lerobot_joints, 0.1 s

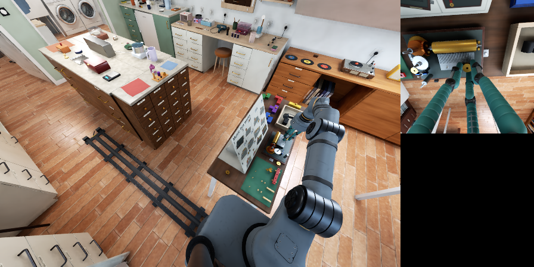R joints 11 -16 77 34 -24 82 32, 732 9 64, 0 0 -100, 77 63 0, 24. Torso joints 859. Base. Camera -1 210 822, 47 32 -82, 57 -82 0
{"j1.pos": 11.3, "j2.pos": -15.9, "j3.pos": 76.8, "j4.pos": 33.8, "j5.pos": -23.7, "j6.pos": 81.9, "j7.pos": 31.9, "grip.pos": 19, "t1.pos": 859.1, "forward.pos": 0.0, "left.pos": 0.0, "turn_left.pos": 0.0}

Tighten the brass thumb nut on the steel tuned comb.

{"j1.pos": 10.5, "j2.pos": -14.9, "j3.pos": 76.9, "j4.pos": 33.8, "j5.pos": -23.7, "j6.pos": 81.9, "j7.pos": 50.8, "grip.pos": 12, "t1.pos": 859.0, "forward.pos": -0.1, "left.pos": 0.1, "turn_left.pos": 0.0}
